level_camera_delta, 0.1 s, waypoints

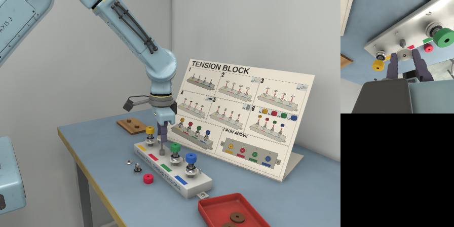R -26 335 760, -1 100 -1, 26 0 -97, 29. Camera 427, 0 34 94, 100 0 0

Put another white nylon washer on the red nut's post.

R500514500501499500471
